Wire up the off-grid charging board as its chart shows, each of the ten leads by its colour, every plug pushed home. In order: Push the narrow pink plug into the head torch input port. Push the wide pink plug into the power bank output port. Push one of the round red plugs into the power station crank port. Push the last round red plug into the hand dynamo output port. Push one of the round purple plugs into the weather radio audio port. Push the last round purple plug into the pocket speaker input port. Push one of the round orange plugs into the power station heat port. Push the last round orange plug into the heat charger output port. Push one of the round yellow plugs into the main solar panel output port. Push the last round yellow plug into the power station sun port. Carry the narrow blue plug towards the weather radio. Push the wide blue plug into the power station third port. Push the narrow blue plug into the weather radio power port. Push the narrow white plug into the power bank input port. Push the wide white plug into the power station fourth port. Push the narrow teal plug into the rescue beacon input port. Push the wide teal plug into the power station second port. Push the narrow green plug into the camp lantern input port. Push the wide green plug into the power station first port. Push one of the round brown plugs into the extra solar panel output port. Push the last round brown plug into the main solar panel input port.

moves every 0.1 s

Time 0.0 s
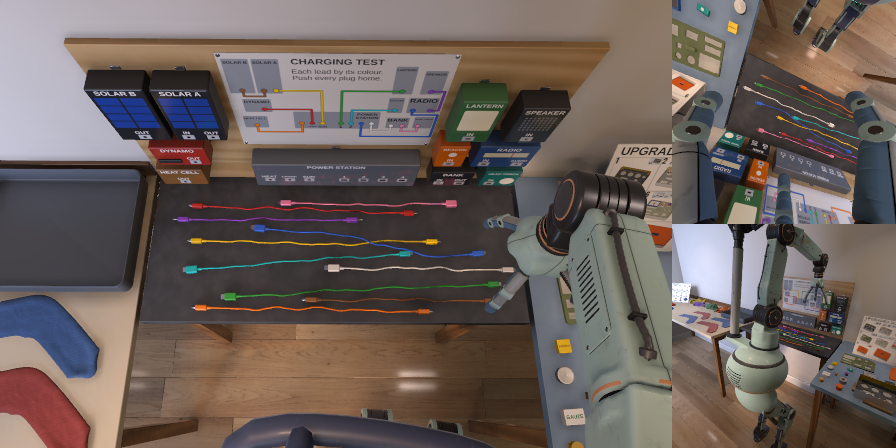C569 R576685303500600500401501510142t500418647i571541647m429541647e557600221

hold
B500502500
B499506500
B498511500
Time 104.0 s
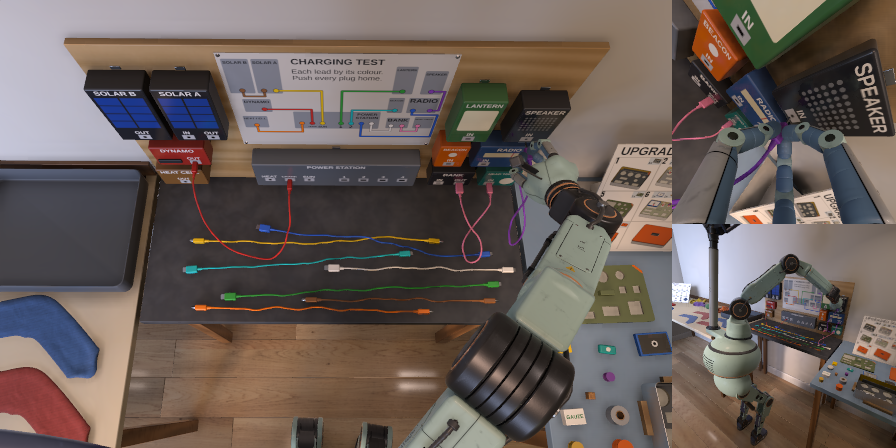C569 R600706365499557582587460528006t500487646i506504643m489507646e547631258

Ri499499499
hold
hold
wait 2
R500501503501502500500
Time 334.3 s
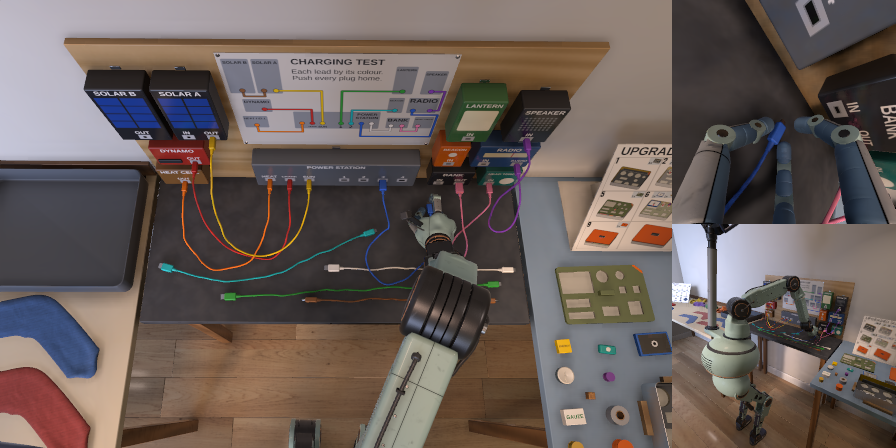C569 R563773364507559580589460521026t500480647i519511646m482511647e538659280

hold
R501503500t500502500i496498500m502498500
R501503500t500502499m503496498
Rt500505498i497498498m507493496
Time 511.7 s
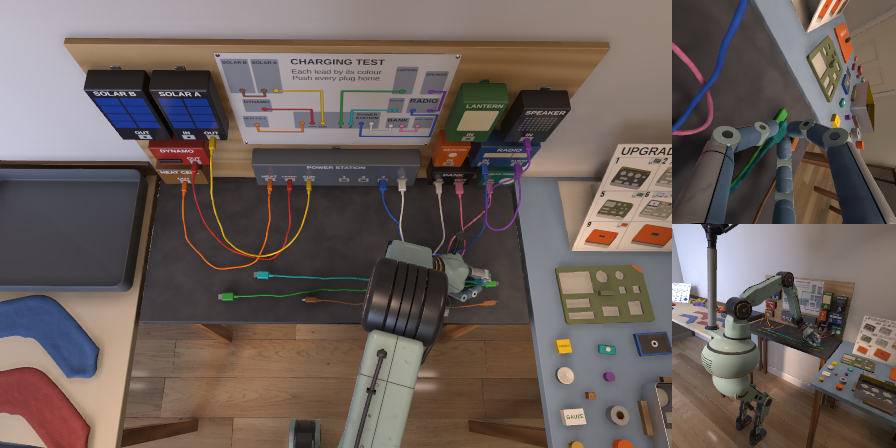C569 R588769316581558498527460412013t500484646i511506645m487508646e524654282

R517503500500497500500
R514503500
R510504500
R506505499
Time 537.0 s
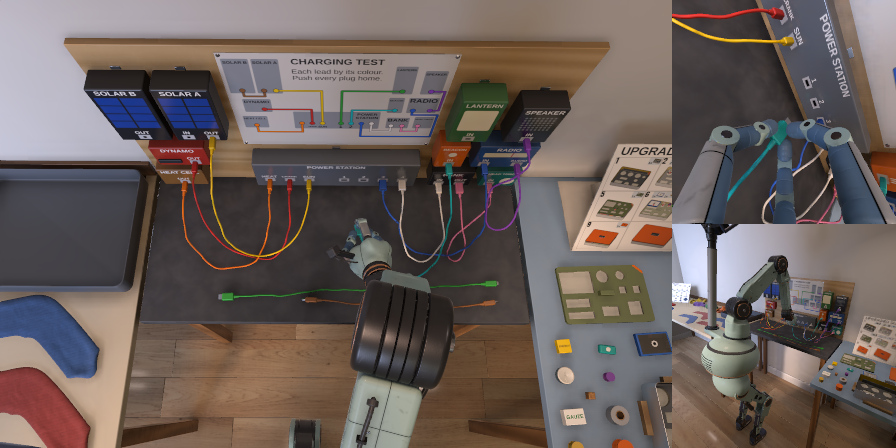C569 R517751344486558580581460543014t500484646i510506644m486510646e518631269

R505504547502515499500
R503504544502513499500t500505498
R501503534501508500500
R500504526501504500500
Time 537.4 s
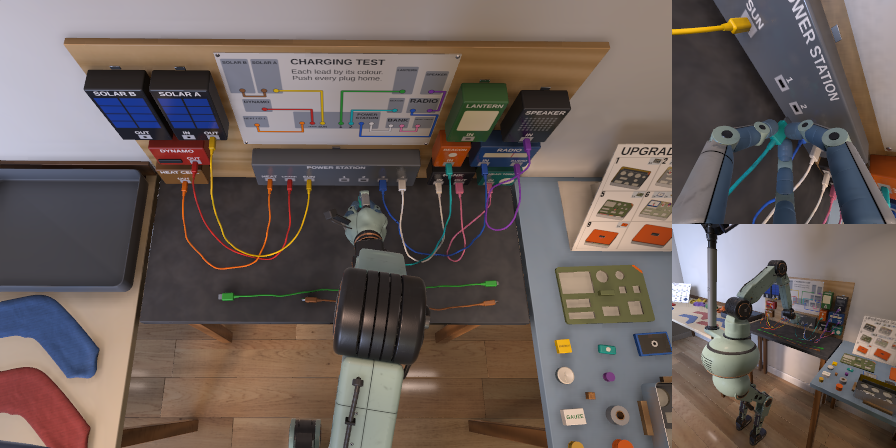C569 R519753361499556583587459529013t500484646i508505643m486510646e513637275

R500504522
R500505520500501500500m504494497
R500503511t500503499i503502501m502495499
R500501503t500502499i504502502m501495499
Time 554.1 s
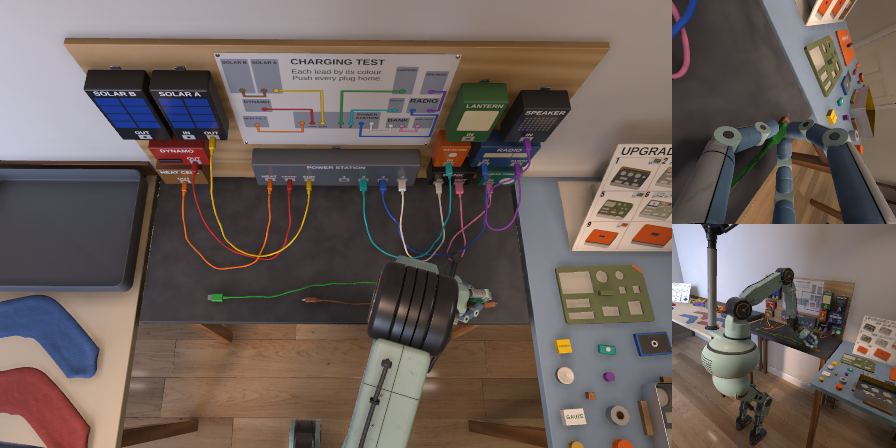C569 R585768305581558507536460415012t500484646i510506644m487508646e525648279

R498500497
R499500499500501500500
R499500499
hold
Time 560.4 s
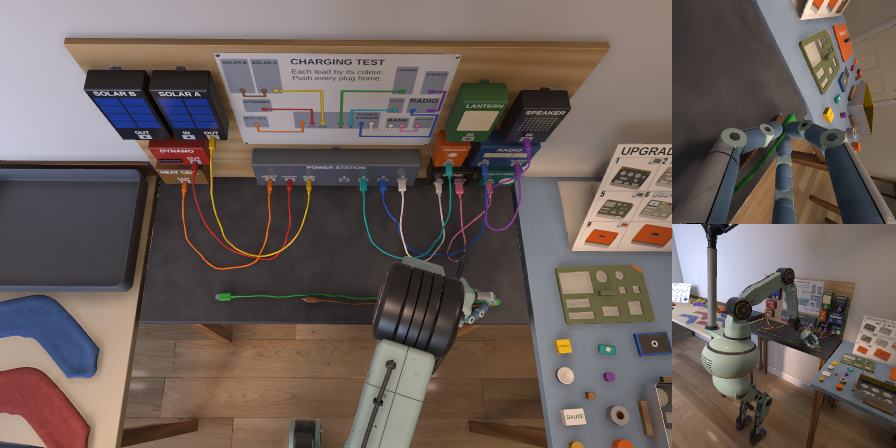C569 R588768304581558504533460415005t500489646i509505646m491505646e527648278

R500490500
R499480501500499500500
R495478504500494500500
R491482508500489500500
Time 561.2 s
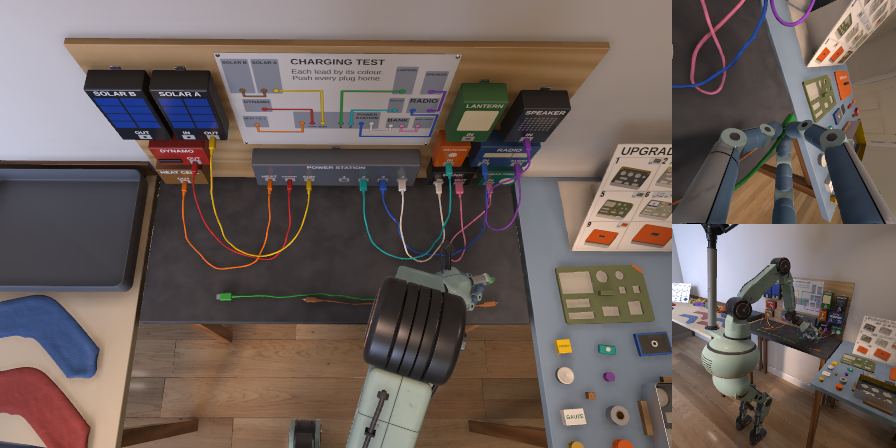C569 R581752312576559529558460429005t500489646i509505646m491505646e523634270

R487479516500481500500
R488478516500481500500
R489476515501482501500t500507497i491495496m508496496
R490474516501482501500t500508496i490494495m509495495
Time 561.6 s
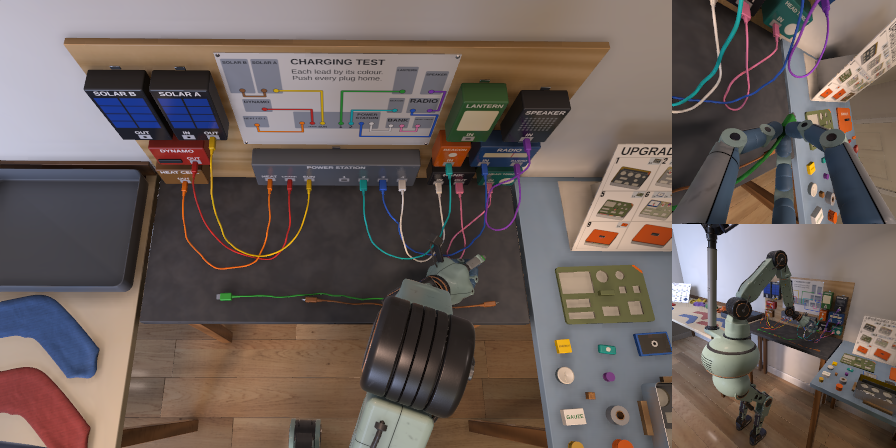C569 R575742320565559549575460448005t500490646i509505646m491505646e521625262

R491473517500481500500m510495495
R491473517500481500500i490494494
R491473517500481500500t500508496
R492473517500482500500m510494494
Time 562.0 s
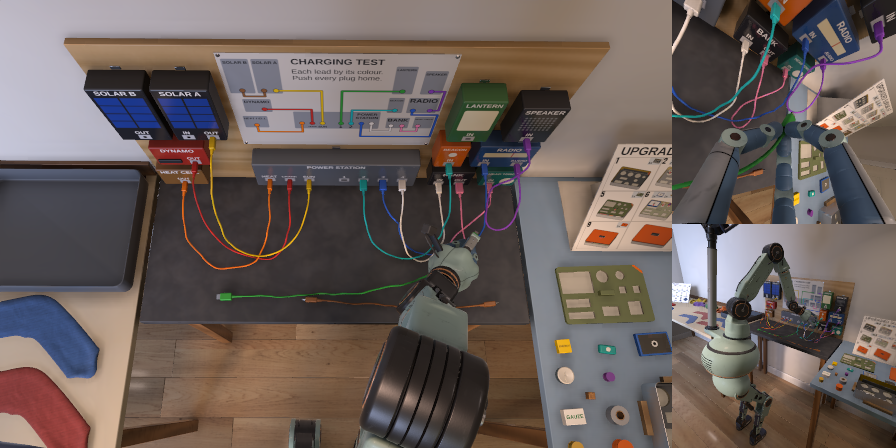C569 R571730328549559565587460471004t500490646i509505646m492505646e521617253

R492473518501482500500
R494474519502482500500
R497475521504482499500
R499477521506482499500
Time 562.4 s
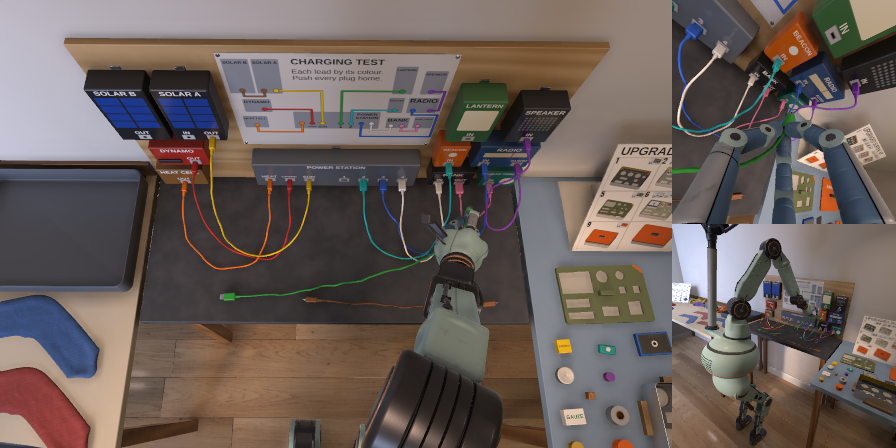C569 R568719337531555578591459493004t500490646i509505646m492505646e522613247

R501480522508483498500
R503483523510484498500
R504484524511484498500
R505485523510485498500
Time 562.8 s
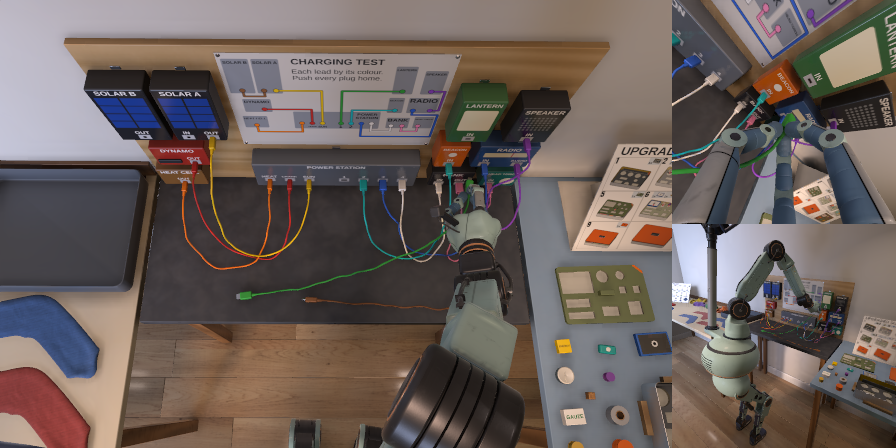C569 R569711347512543589589456509004t500490646i509505646m492505646e527615248

R505487522509487498500
R503490521507489499500
R502495521505493499500
R501499521t500505497i493496496m507496496
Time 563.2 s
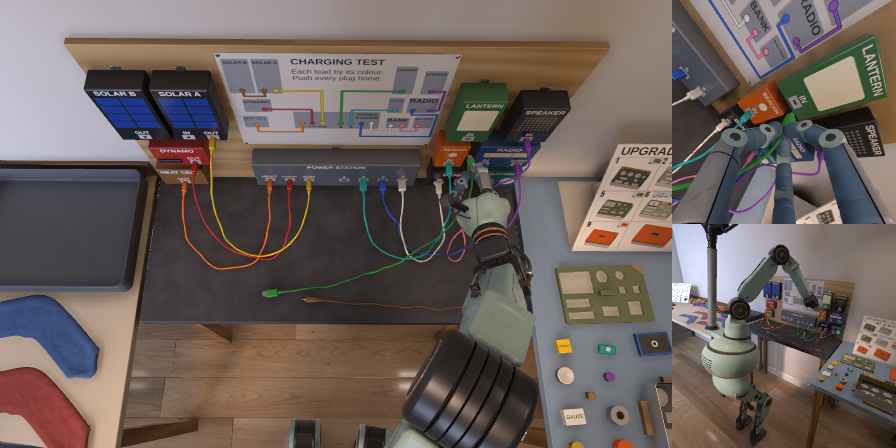C569 R570708356501535594587453517004t500490646i509505646m492505646e532620252

R500502520501499500500
R500502517
R500501511
hold
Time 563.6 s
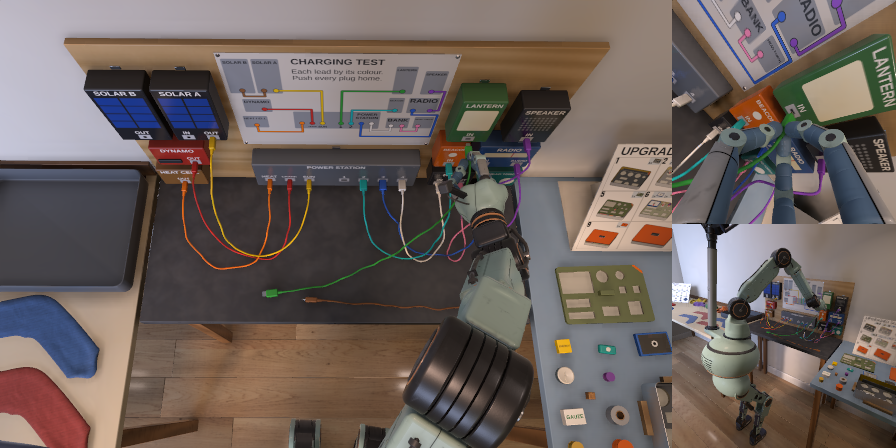C569 R570708362500535594587453517004t500489646i509505646m491504646e533623256

R500500501
R500500501
hold
hold
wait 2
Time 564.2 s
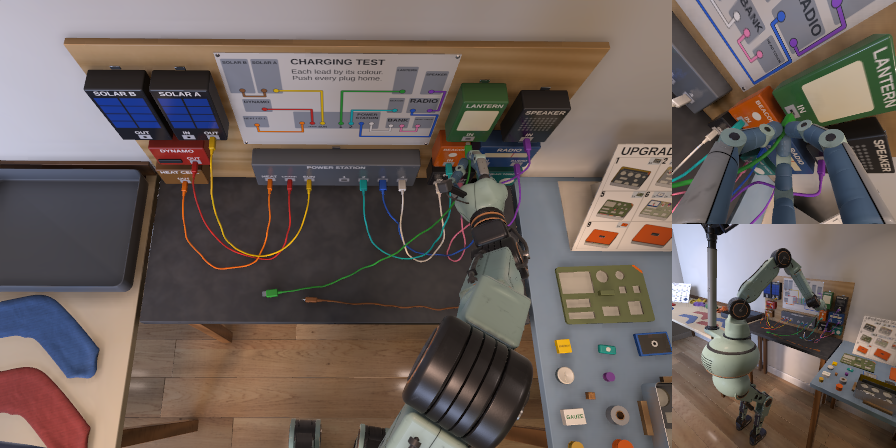C569 R570708363500535594587453517004t500489646i509505646m491504646e533624256

R501500505496499501500
R502500509493498501500
R502500508495498500500
R502501505
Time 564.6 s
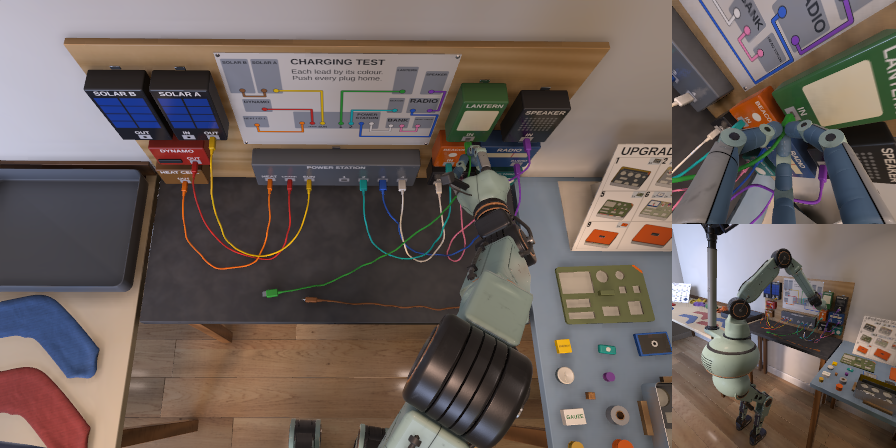C569 R570709365498540591587455521004t500489646i509505646m491504646e533624257

R501501503
R501501503
hold
R500500503t500507497i492495496m508496496
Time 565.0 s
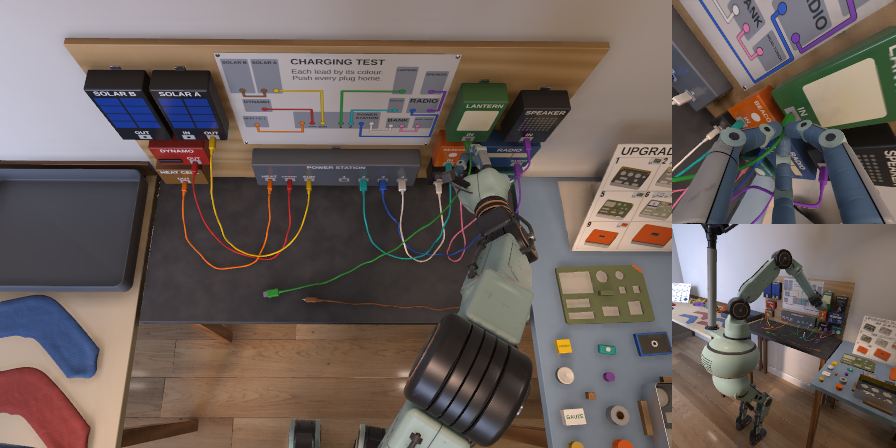C569 R571709366498541591587455522004t500489646i509505646m491504646e534625257

Rt500508496i491495495m509496495
Rt500509496i490494494m510495494
R500501503
hold
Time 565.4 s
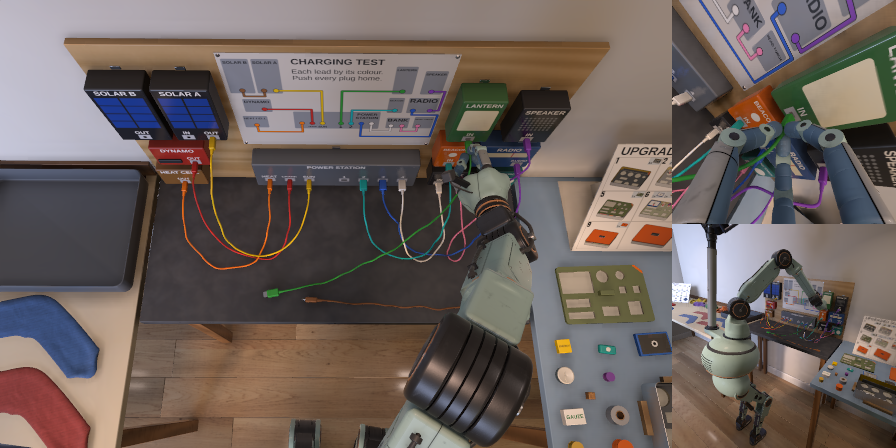C569 R571709366498541591587455522004t500489646i508504646m491504645e534625257

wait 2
R500500504
R500500505
R500501506
R500501507
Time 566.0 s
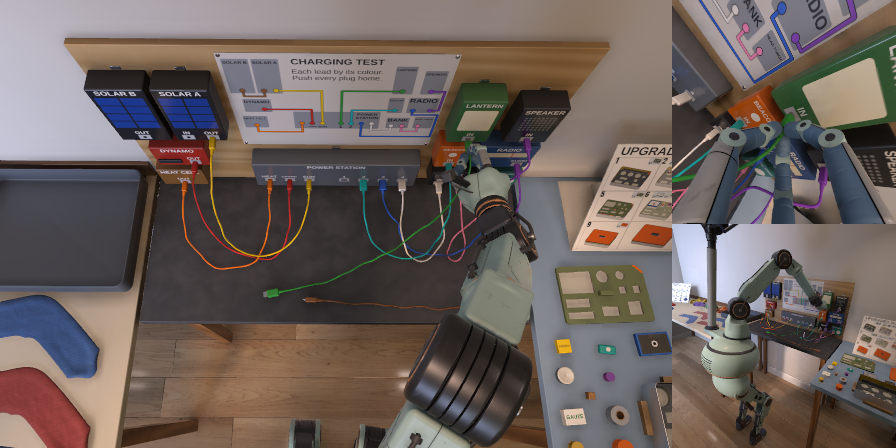C569 R571709366498541591587455522004t500489646i508504645m491503645e534625257

hold
hold
hold
R500501508
R500501509
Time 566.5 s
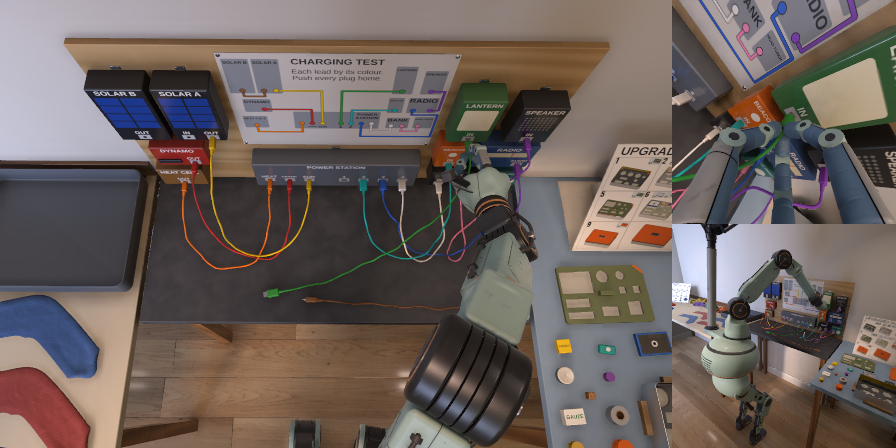C569 R571709366498541591587455522004t500488647i508504645m491503645e534625258

R500500509
R500500510
hold
hold
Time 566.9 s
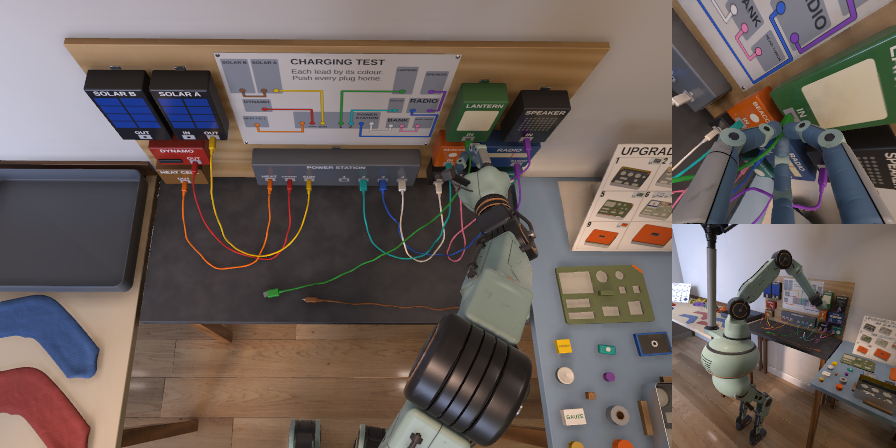C569 R571709367498541591587455522004t500488647i507503645m490503645e534625258

Rt500509496i492496496m510497496
Ri491496495m511497495
hold
hold
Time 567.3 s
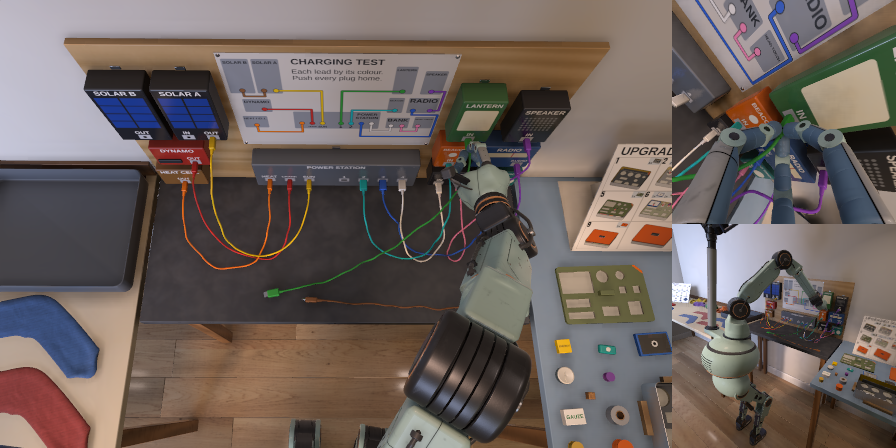C569 R571709368498541591587455522004t500488646i507504645m491503645e534626258

hold
R500500503
R500500501
R500500499
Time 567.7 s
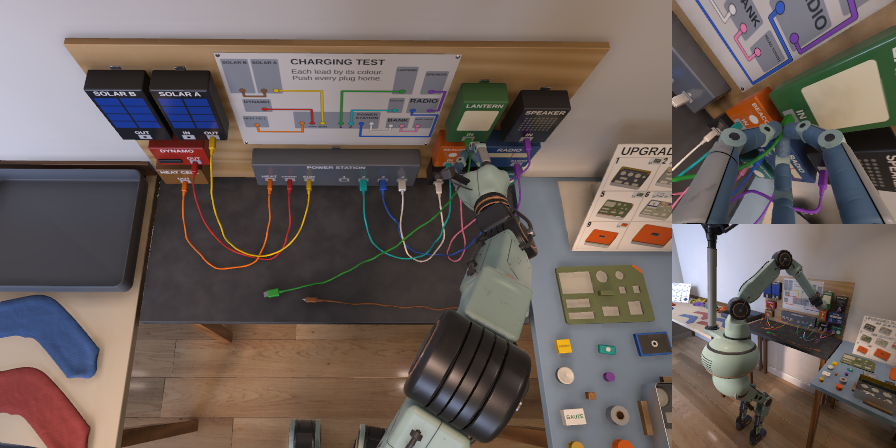C569 R571709368498541591587455522004t500489646i507504645m491504645e534625258

R500500498
R500501496i493496496m509496495
R500501495t500506497i494497497m507497497
R500501494t500506497i493496497m508495496
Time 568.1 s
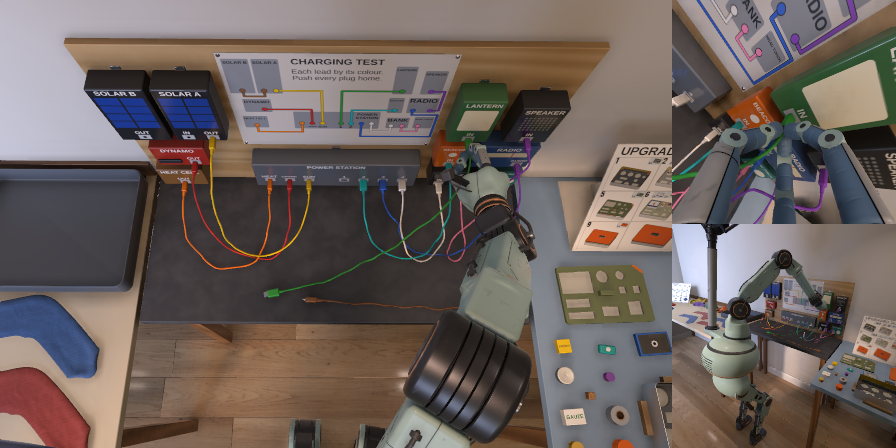C569 R571709367498541591587455522003t500490646i507504645m492506646e534625258

R500500493t500507496i492495496m509494495
R499499493t500508496i491495495m510493494
R498497492i493495495m508494494
R498497493t500505498i497498498m504496497
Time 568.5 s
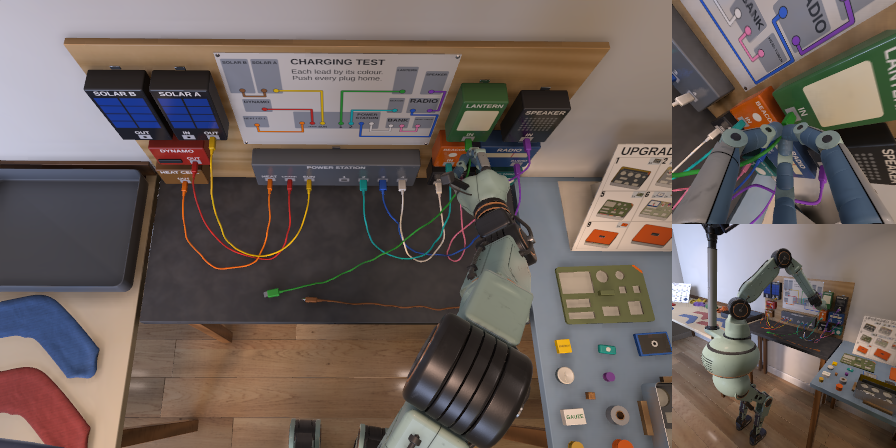C569 R570708365498541591587455522000t500490646i504503644m494505645e533624256

R499498494
hold
Rm505495497
Rt500506497i496498498m506495496
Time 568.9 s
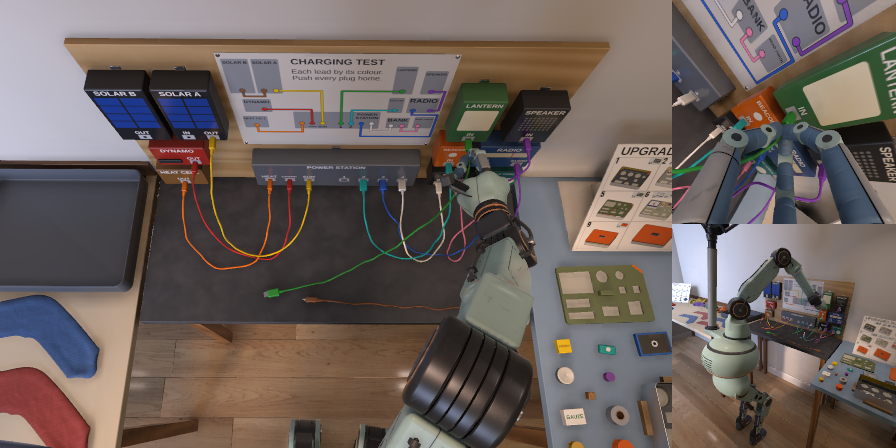C569 R570708364498541591587455522000t500490646i505502644m494506646e533623256

Rt500507496i494497497m507494495
R500499498
R500499499t500503498i498499499m504496497
Rt500496500i506504501m496500500
R499500499t500491500i511507502m491503501
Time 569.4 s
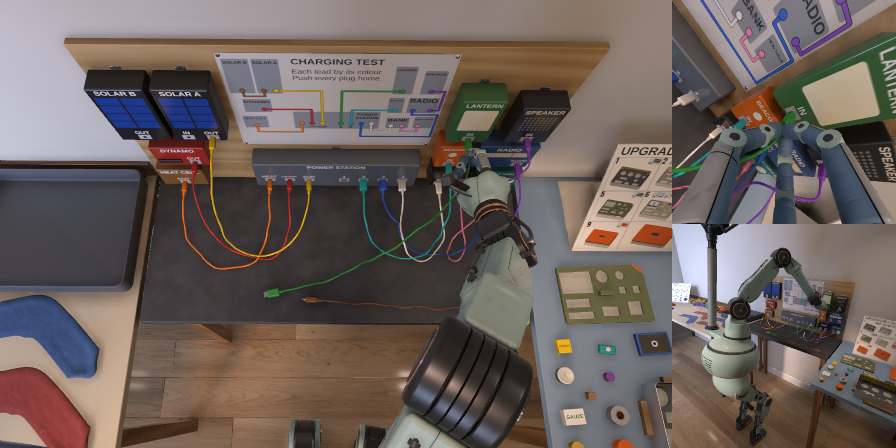C569 R570708364498541591587455522004t500488646i507504645m492506646e533623256

Rt500491500i511507502m490504501
hold
Rm497502500
R500499500
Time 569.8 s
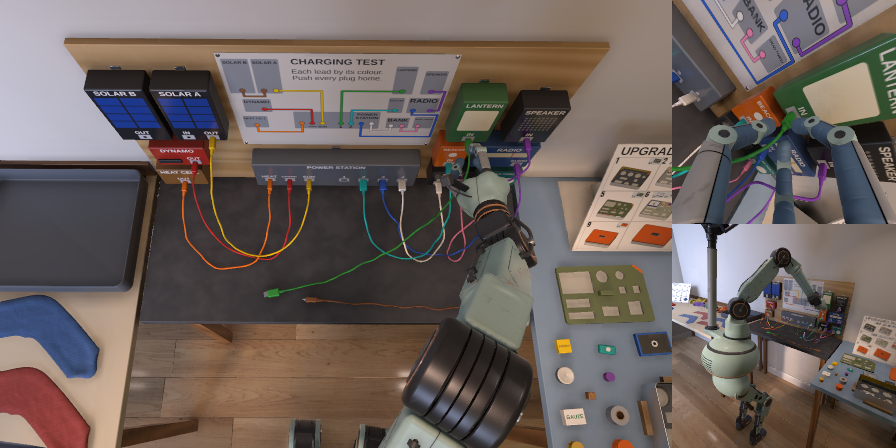C569 R570708364498541591587455522022t500480646i517509646m484510647e533623256

R500498500
R500497501498501500500
R500497501496501500500
R500497502496500500500
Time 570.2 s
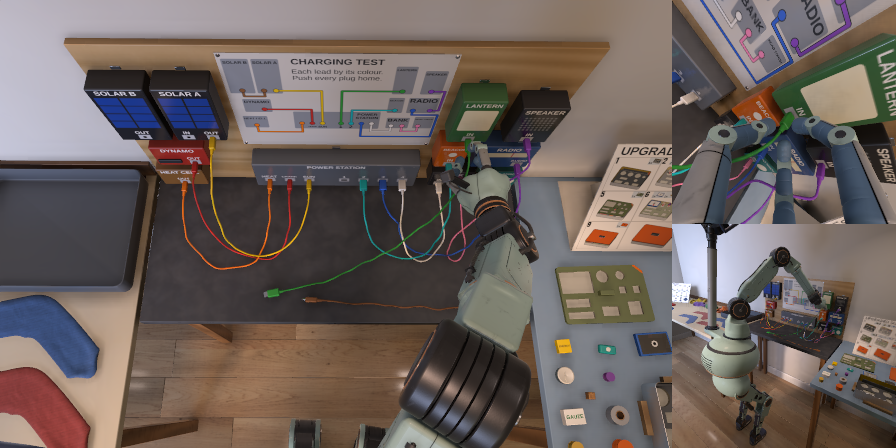C569 R570707364498544590587456523023t500480646i517509647m484510646e532622255

R500497502496500500500
R500497502496501500500
R499497502496501500500
R499497502496500500500
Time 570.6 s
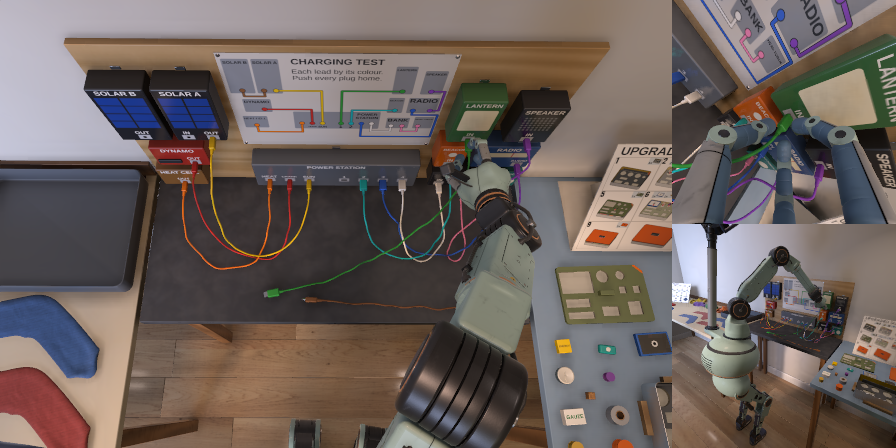C569 R570706365499549587587457525023t500480646i517509647m484510646e531621254

R500498501496500500500
R500497502496500500500
R500497502496501500500
R499497502496501500500
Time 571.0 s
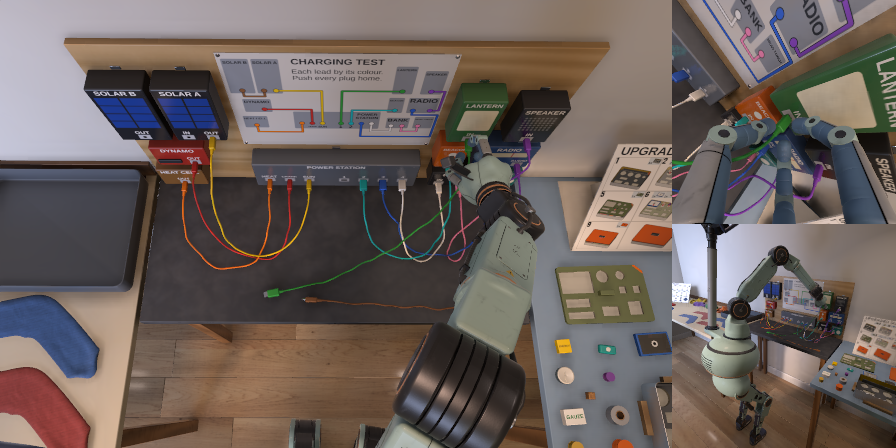C569 R570705366500555584587459527023t500480646i517509647m484510646e530621254

R500497502496500500500
R500497501497500500500
R500498501497500500500t500501500
hold
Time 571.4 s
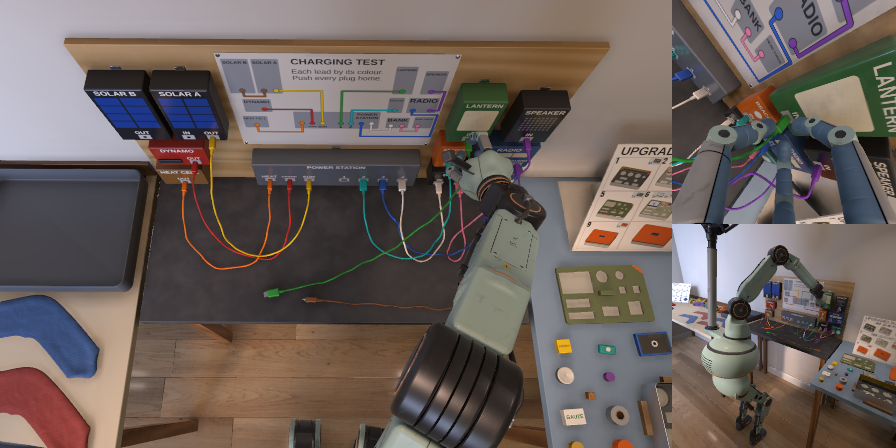C569 R570704366500558581587460529022t500481646i517509647m484510646e529620254

R500499501499500500500
hold
hold
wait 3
R501504502
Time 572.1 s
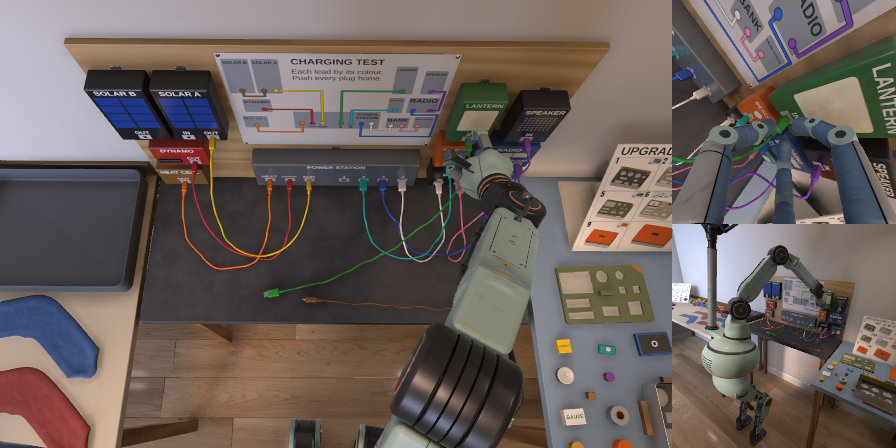C569 R570704366500559581587461529022t500481646i517509647m484510646e529620254

R501509503
R501510503
R501508502
R501506501
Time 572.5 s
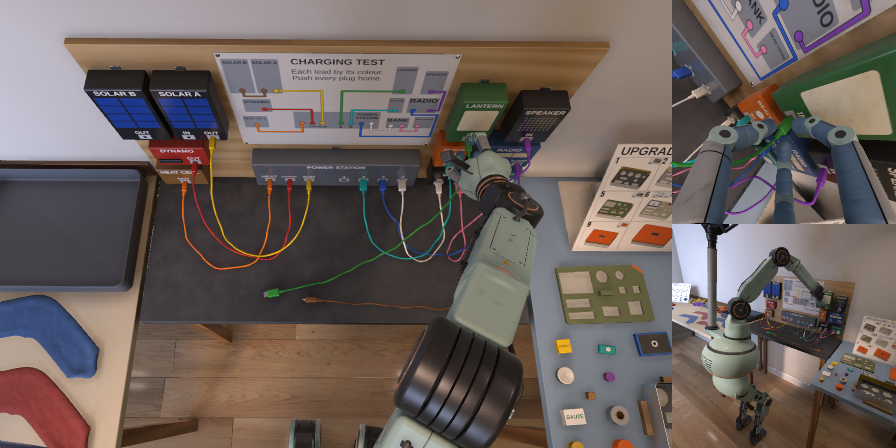C569 R570707367500559581587461529022t500481646i517509647m484510646e530622256

R500505500
R500504500
hold
R500500500499501500500
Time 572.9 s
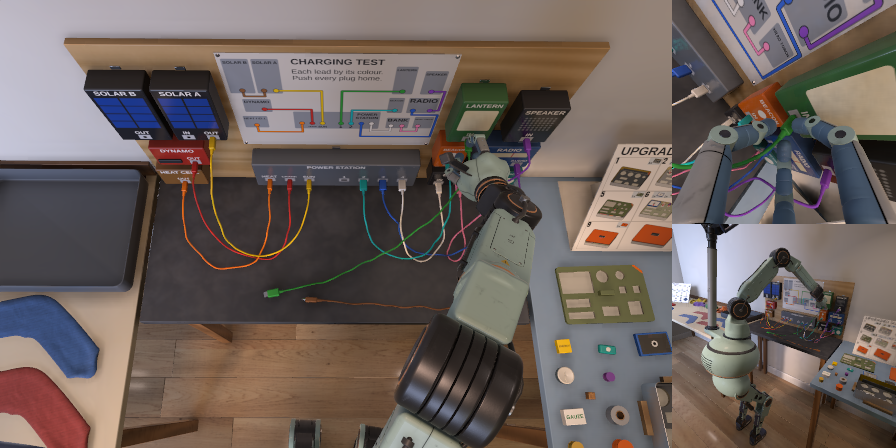C569 R570709367500559581587461529022t500481646i517509647m484510646e531623257

Rt500504500i496498500m504498500
R500500500500500500500
Rt500504500i496498500m504497500
Rt500504500i495498500m504497500
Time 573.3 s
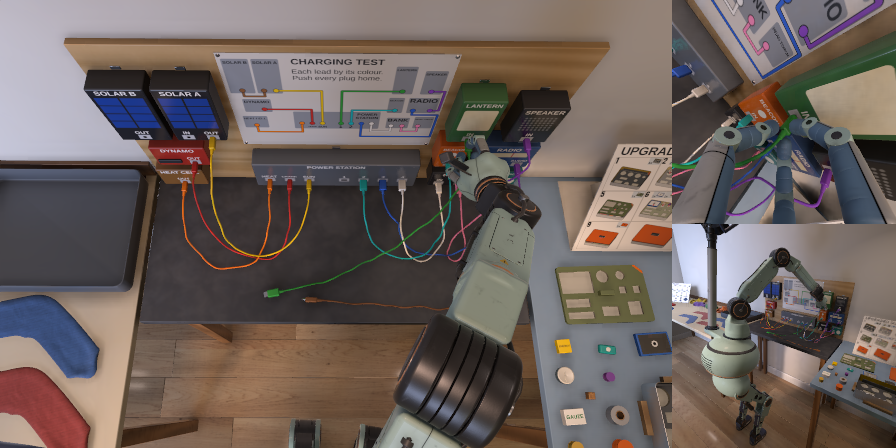C569 R570709367500559581587461529014t500485646i514508647m487508647e531623257

Rt500504500i496498500m504497500
Rt500504500i496498500m504498500
Rt500501499i497498498m503498498
Rt500504497i493496495m507497495
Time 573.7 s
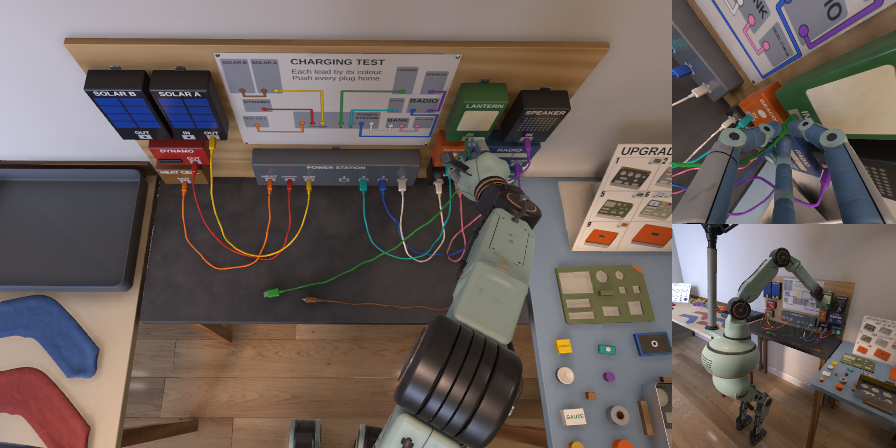C569 R570709367500559581587461529008t500488647i511506647m489506647e531623257

hold
R500500500t500505498i493496497m507496497
Ri493496497
Rt500506498m507496497
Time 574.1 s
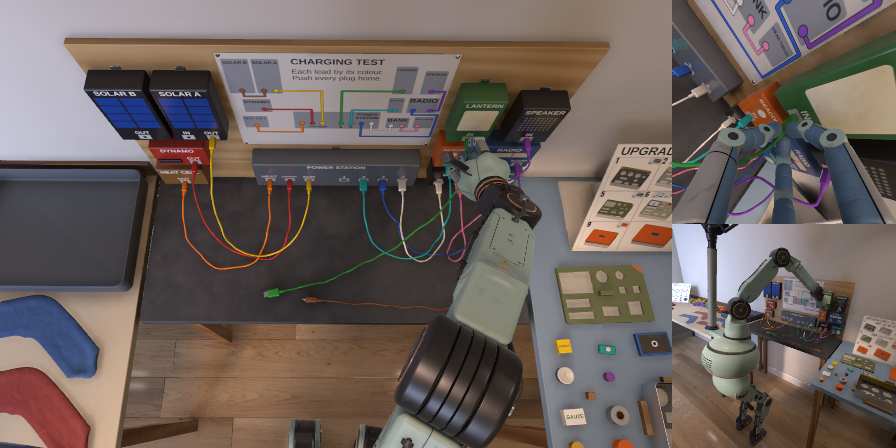C569 R570709367500559581587461529006t500488646i509505646m491505646e531623256

hold
Ri493496496
hold
R500500502
R500500504
R500500505
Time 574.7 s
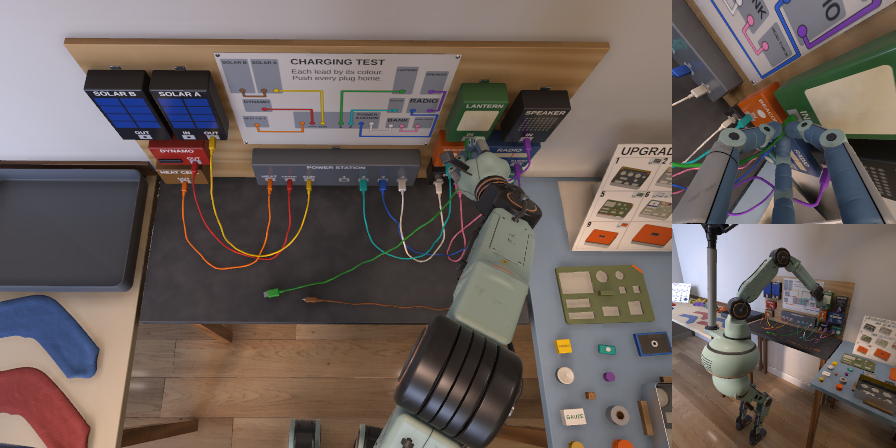C569 R570709368500559581587461529005t500489646i509505646m490504646e531623257

R500499506t500507497i492495496m509496495
R500499508t500505498i494497498m507497497
R500499508
R500500508
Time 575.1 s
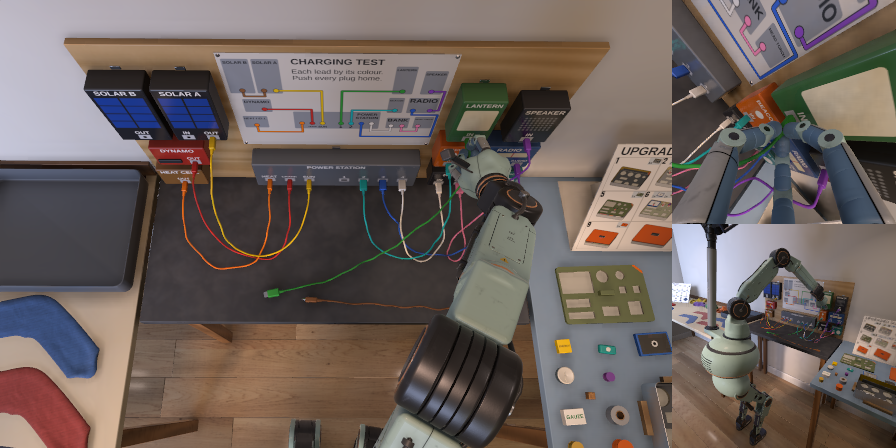C569 R571708368500560580587461529005t500488646i507504645m489504646e531623257

hold
R499501508
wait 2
R499501506t500504498i497499498m507499497
R499501504t500499499i503502500m502502499
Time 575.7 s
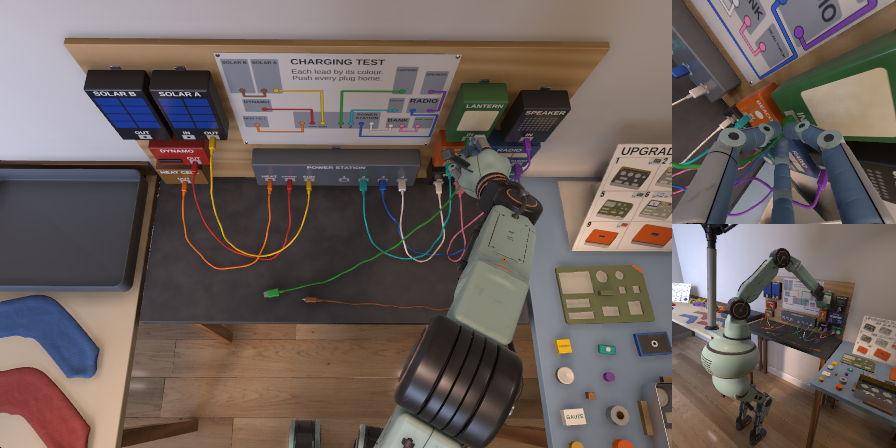C569 R571708368500560580587461529005t500488646i507504645m489503646e531623257

Rt500493500i509505501m495506500
R499500503t500492501i511506502m493506501
Rt500492501m493507501
R500500500t500496501m495506501
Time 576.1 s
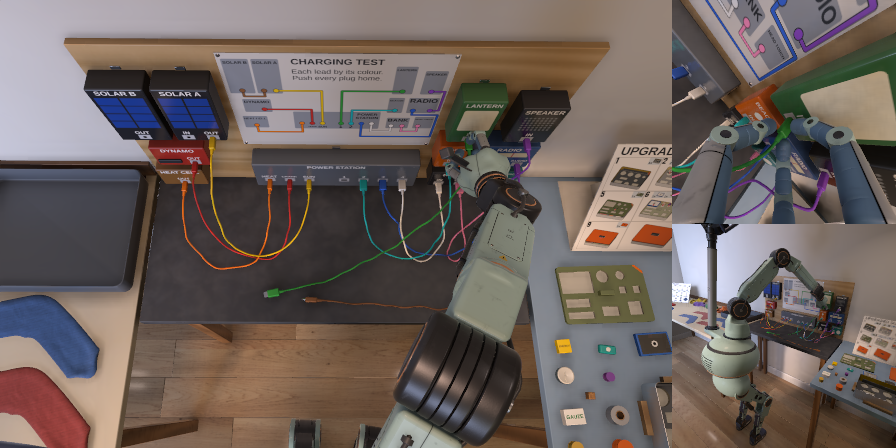C569 R570708369500559580587461529022t500480647i516509647m483509647e531623257

Rt500499500m498502500
R501500498m501500500
R500499497m501499500
R500497494500499500500m501499500
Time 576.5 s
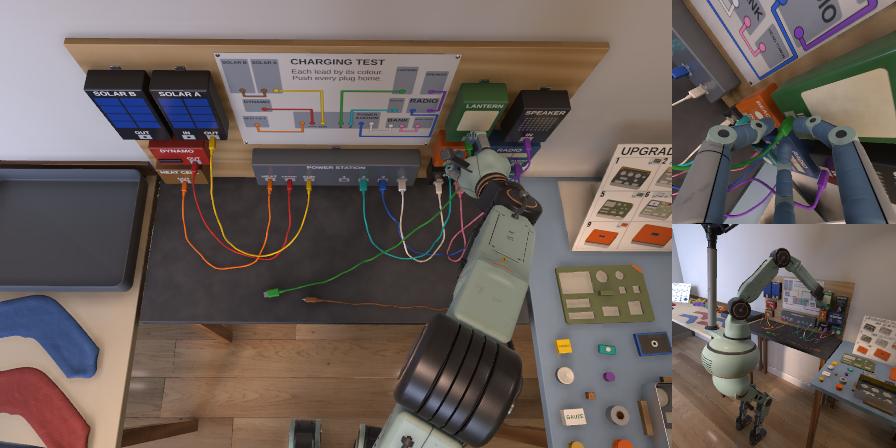C569 R570708368500559581587461529026t500479647i518510647m482511647e531623257

R500493490500496500500
R500490487500493500500
R497489483500490500500
R492494480500488500500t500499500m499500500
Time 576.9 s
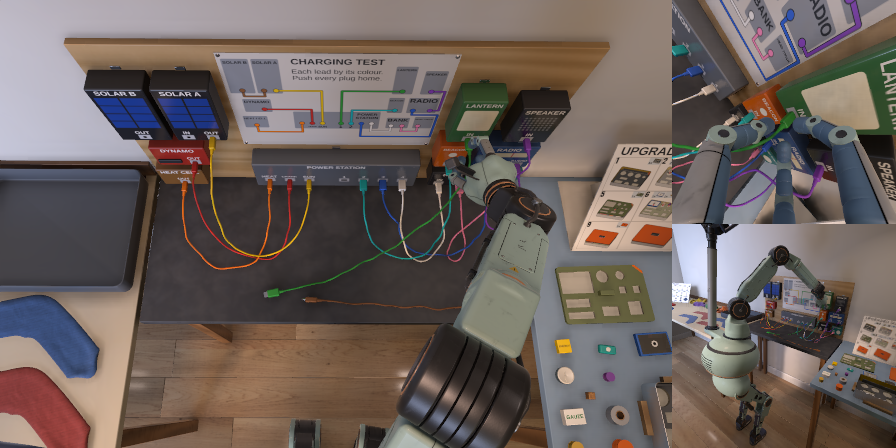C569 R570704363492559580584461537026t500479647i518510647m482511647e531620253

R482503476500485500500
R472511471500483500500t500498500i501501500m498501500
R466516468500482500500t500499500m499501500
R464517467499481500500t500498500i502501500m498501500
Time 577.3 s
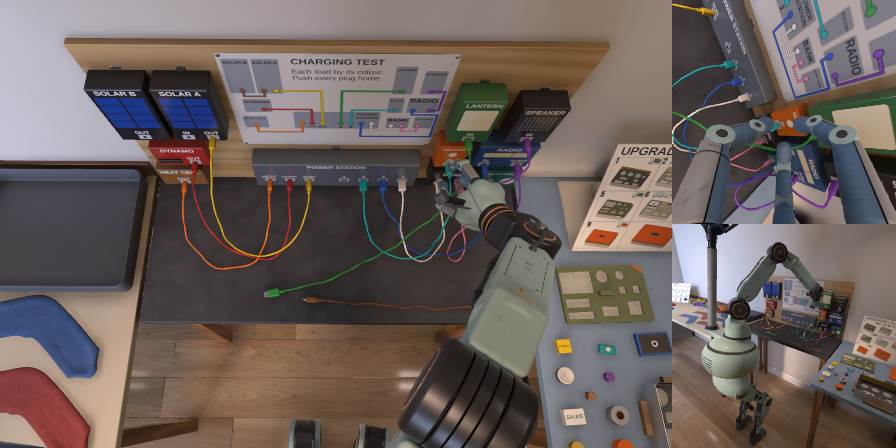C569 R558708350474559577573460555028t500478647i519511647m481511647e531617249

R462520467499481501500t500499500
R462521469500481501500
R461522471500481500500
R459524473499480500500
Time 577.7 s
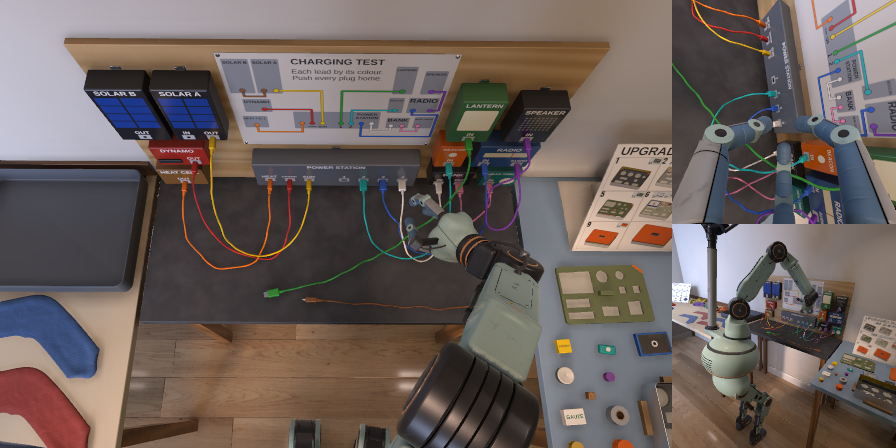C569 R541716336454559566555460573031t500477647i520511647m479512647e530617248

R459525476499480500500
R457527477499480501500
R458526478499481501500
R458526478500481500500
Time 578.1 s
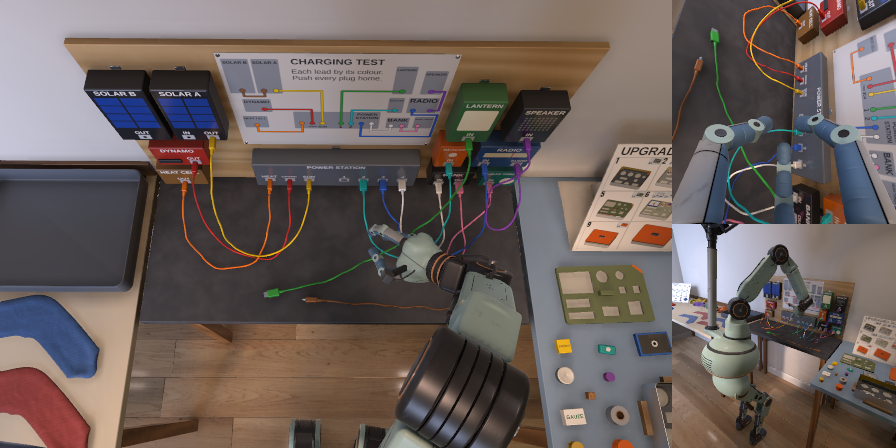C569 R522727326437559550532461586031t500477647i520511647m479512647e530620253

R458526479500481500500
R457527480499481500500
R458527482499481500500
R458529484500481500500
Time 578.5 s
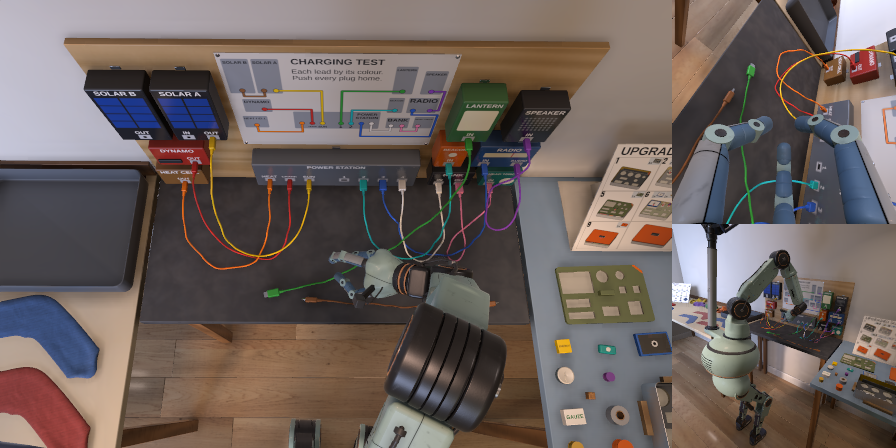C569 R503739316425559530506461592031t500477647i520511647m479512647e528626261

R458530488500481501500
R456531491499481500500
R457531493500482500500
R459531494500482500500
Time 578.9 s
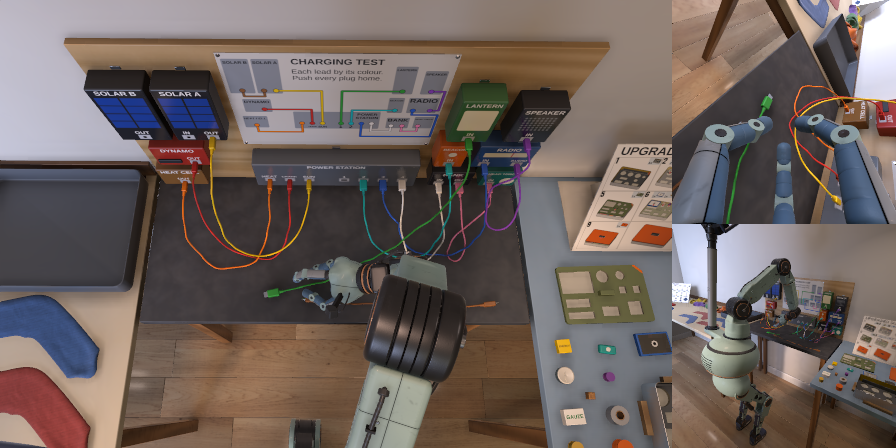C569 R484752311420559508480461590031t500477647i520511647m479512647e522636272

R466526495500485500500
R474521496500488500500
R482517497500491500500
R488514499500492500500
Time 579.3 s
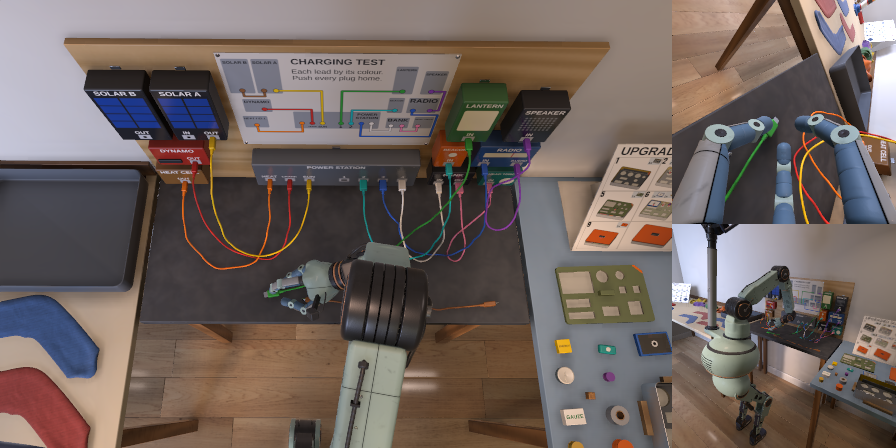C569 R473762309419559493464461585031t500477647i520511647m479512647e515646280

R492512499500494500500
R494511499500495500500
R496507500500496500500
R498503500
